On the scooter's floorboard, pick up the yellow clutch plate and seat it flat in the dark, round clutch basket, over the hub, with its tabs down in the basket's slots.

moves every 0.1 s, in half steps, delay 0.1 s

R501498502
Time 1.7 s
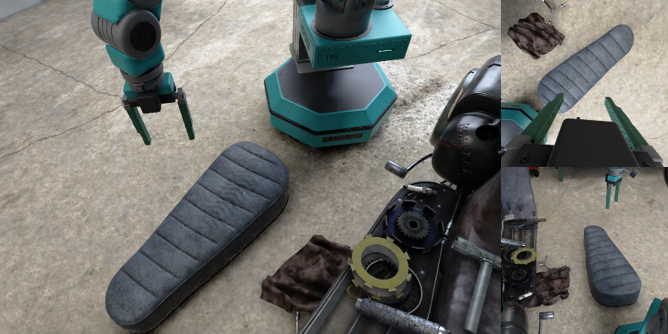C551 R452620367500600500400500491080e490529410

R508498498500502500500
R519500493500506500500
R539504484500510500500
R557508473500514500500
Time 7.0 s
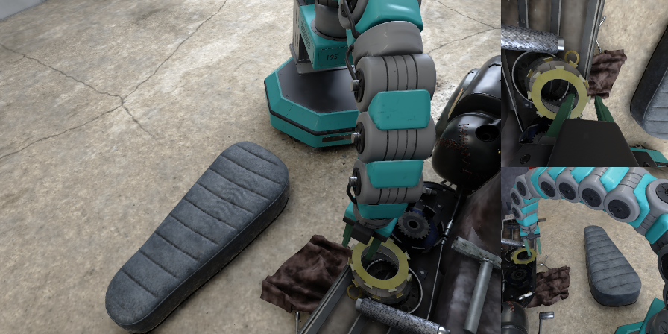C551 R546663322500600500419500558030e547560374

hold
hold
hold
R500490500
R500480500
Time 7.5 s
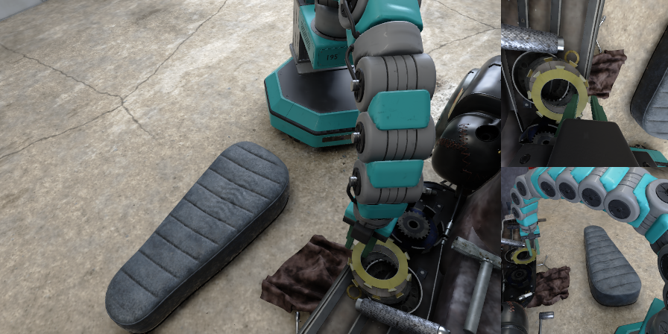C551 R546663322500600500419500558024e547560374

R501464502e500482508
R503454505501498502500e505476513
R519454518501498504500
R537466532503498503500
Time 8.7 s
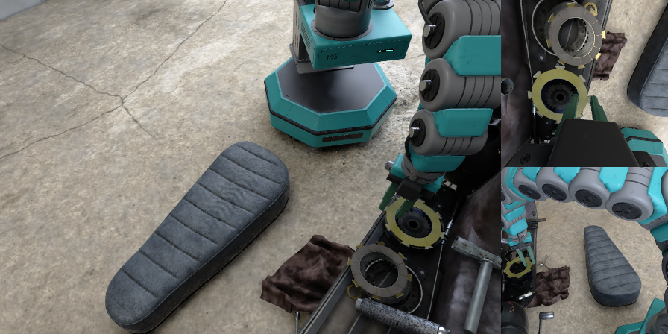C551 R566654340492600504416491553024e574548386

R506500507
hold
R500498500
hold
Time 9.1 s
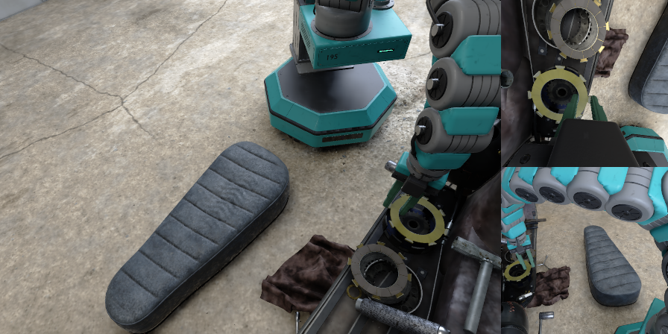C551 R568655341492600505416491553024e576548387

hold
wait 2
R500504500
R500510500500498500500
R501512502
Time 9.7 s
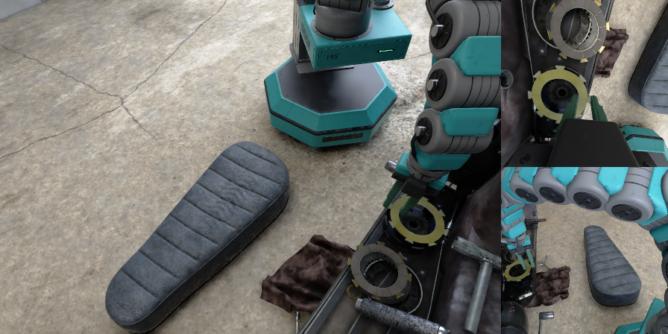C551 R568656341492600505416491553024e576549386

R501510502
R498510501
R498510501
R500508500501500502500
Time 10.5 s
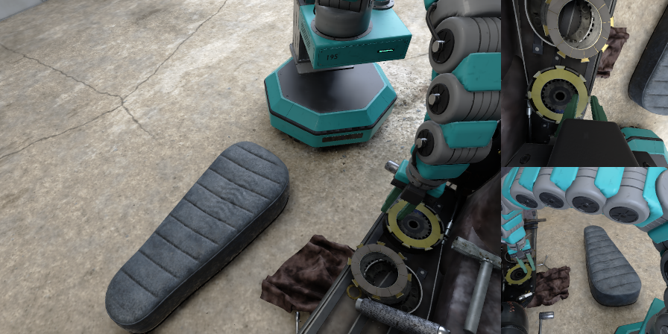C551 R568660341489599507416487552024e576552385

R499498498504500509500
hold
R498498501501500502500
hold
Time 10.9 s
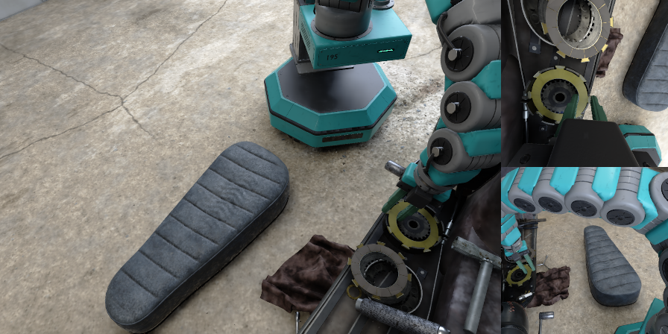C551 R569660341482598511417479552024e576555383

hold
hold
R500498500500500500510
R500498500500500500507
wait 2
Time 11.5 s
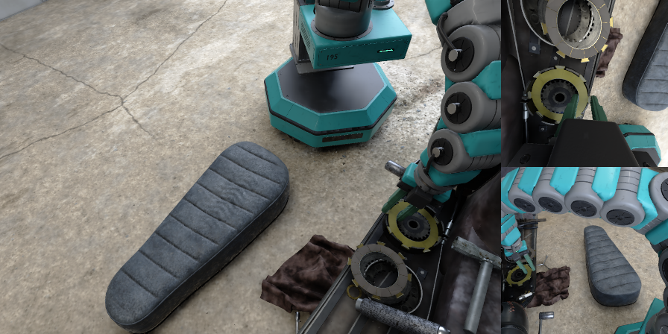C551 R569660341482598511417479552030e576555383

hold
hold
R498492501500500500503
R498484501499500498500
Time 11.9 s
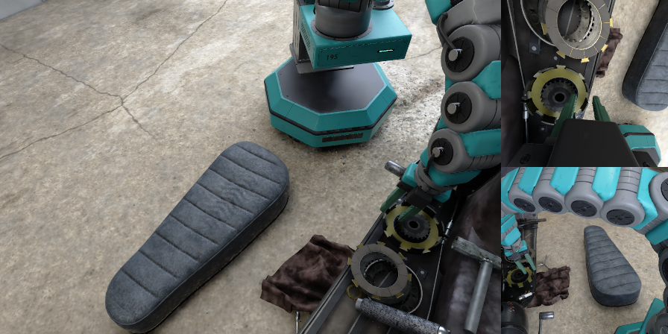C551 R569660341482598511417479552031e576555383

R497470503497500497525
R497452503496500491500e497460521
R495434503493500487540e495448530
R493424506492500486540
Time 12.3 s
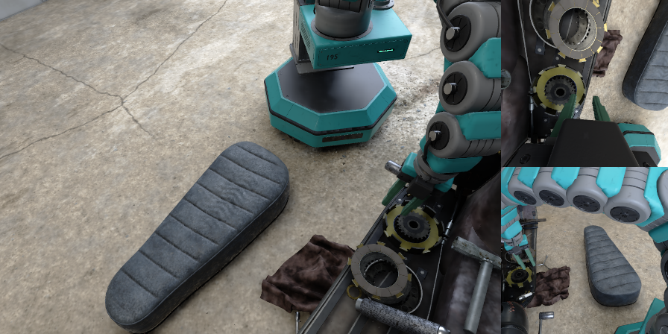C551 R568652341487599508416485552034e576549385

R497420505492500486540
R497428505493500487532
R497446505495500489500
R499464502498500492500
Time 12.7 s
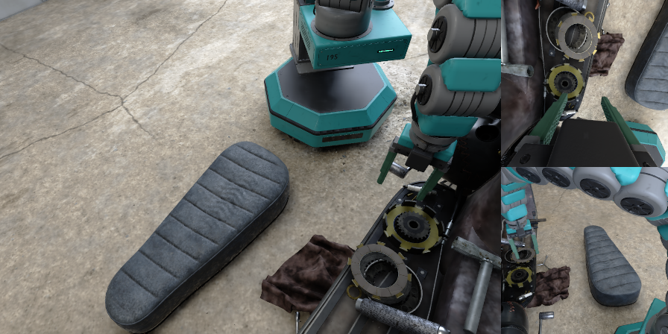C551 R567635342498600501415498553075e575533394

R497478503499500496500
hold
hold
hold
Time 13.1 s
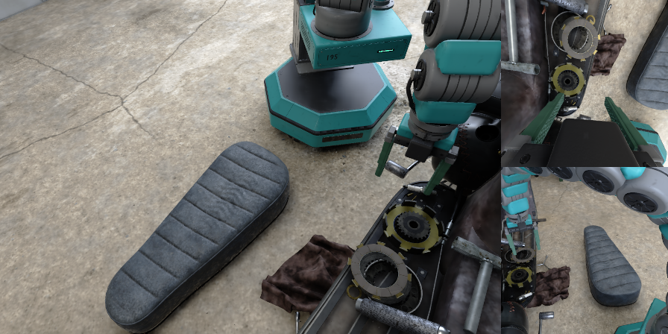C551 R567633343500600500415500553080e575531395

hold
hold
hold
hold
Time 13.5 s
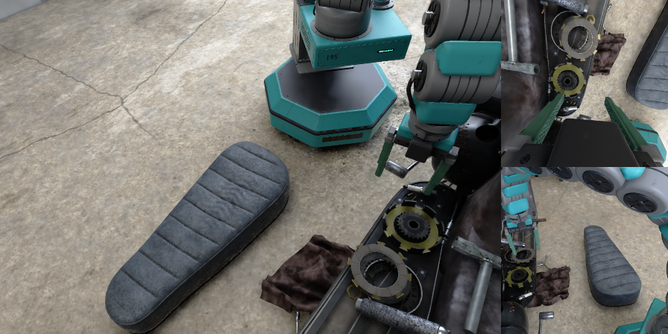C551 R567633343500600500415500553080e575531394

hold
hold
hold
hold
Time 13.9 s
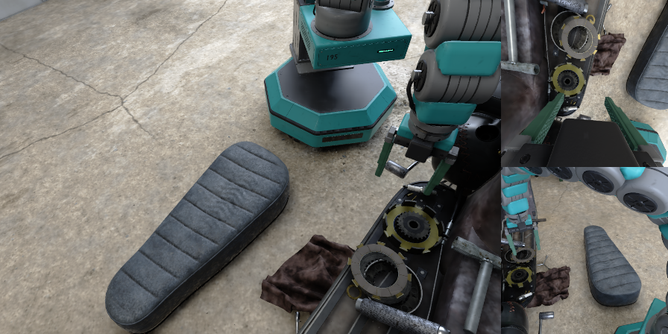C551 R567633343500600500415500553080e575531394

done
